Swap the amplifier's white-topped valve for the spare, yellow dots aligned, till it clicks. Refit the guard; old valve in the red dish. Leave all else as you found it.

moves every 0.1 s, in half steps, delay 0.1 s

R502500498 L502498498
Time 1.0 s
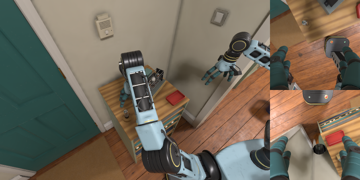C550 R609630374500600500401500484111t519434631i519566631m481566631r481434631e665603329 L495621336500600500599500516112t519566631i519434631m481434631r481566631e516603272

R502494498 L502494498
R504484498e498486502 L502482498e500484502
R504468498e500468502 L504466498e500468500
R504452498e498454500 L504450498e500452502
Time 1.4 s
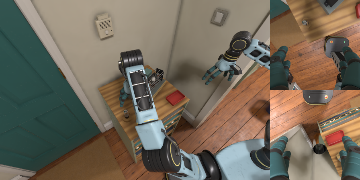C550 R610626374500600500401500484111t519434631i519566631m481566631r481434631e665601329 L495617336500600500599500516112t519566631i519434631m481434631r481566631e516600273

R502438498e492452500 L504438498e504448508
R502436498e490452502 L502438498e504446508
R502444498e496452502 L502444498e502448504
R502448498e498450502 L502448498e500450502
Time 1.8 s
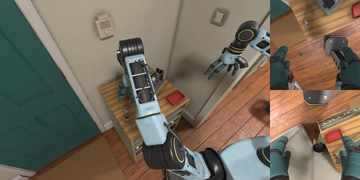C550 R610617374500600500401500484111t519434631i519566631m481566631r481434631e664592329 L495608336500600500599500516112t519566631i519434631m481434631r481566631e516591273

R502452498e500450500 L502450498e498450500
R502448498e498450500 L502448498e500450502
R504448498e498450502 L502448498e500450502
R504450498e500450502 L504448498e500450502
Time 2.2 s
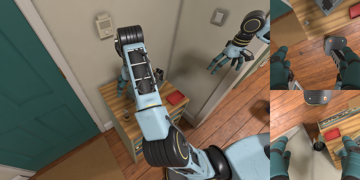C550 R610606374500600500401500484111t519434631i519566631m481566631r481434631e664582329 L495597336500600500599500516112t519566631i519434631m481434631r481566631e516582273

R504458498e504450502 L504456498e496452498
R502470498e506458502 L504470498e496462494
hold
L502494498
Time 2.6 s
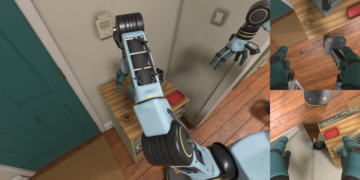C550 R609602374500600500401500484111t519434631i519566631m481566631r481434631e665575329 L495593336500600500599500516112t519566631i519434631m481434631r481566631e515575272

hold
hold
hold
hold
B501501503
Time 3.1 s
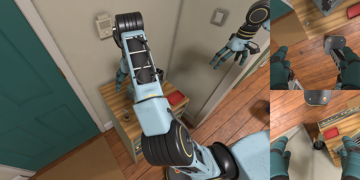C550 R609602374500600500401500484111t519434631i519566631m481566631r481434631e665575329 L495593336500600500599500516112t519566631i519434631m481434631r481566631e516575272

B504505512
R502500498 B508511525
B511517538
B514522550
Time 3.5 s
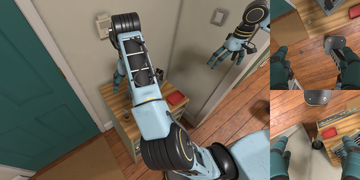C550 R601602375500600500402500478111t519434631i519566631m481566631r481434631e655575335 L489592332500600500598500521112t519566631i519434631m481434631r481566631e510575268

B517526560
B520529567
B521531571
B521532572
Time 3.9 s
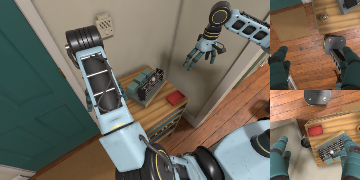C550 R566602375500600500408500460111t519434631i519566631m481566631r481434631e626575347 L464593311500600500592500539112t519566631i519434631m481434631r481566631e497575252

B520531571
B519529567
B517526560
B514522550
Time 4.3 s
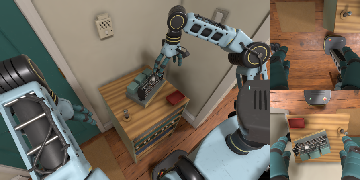C550 R528602368501600500419501442111t519434631i519566631m481566631r481434631e595575352 L442593284500600500582499558112t519566631i519434631m481434631r481566631e488575233

B511516538
B508511525
B504505512
hold
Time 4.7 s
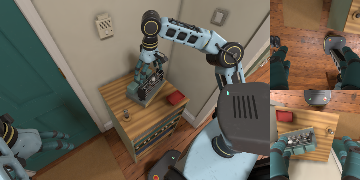C550 R510602361501600500425501434111t519434631i519566631m481566631r481434631e582574353 L433593268500600500575499566112t519566631i519434631m481434631r481566631e485574225

hold
hold
hold
hold
